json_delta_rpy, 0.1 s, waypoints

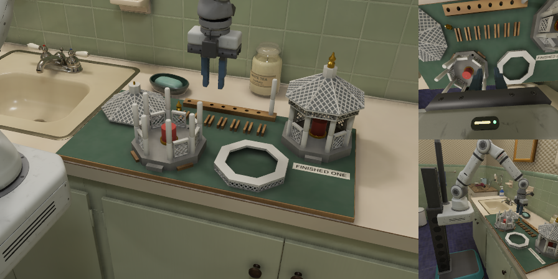R 487 -285 983, 0 0 -100, 5 -100 0, 25. Base. Camera -342 -560 1413, 78 27 -56, 34 -94 2

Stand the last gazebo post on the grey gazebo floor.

{"arm": {"position": {"x": 74.0, "y": -58.6, "z": 10.0}, "rotation": {"roll": 0.2, "pitch": -0.1, "yaw": 0.1}}}
